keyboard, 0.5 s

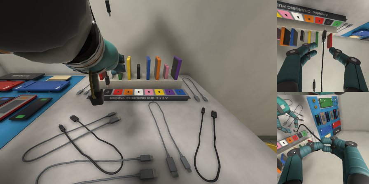R -118 -170 313, -65 76 0, -74 -63 23, 0, tips 0 -7 130, 12 3 130, -12 4 130. L -97 90 261, -15 49 86, -98 1 -18, 32, tips 0 25 145, 12 -24 147, -12 -24 147. Base. Head 0 33. Camera 259, 0 54 84, 100 0 0

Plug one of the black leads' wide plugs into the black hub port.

L> a1 f2 s1 e1
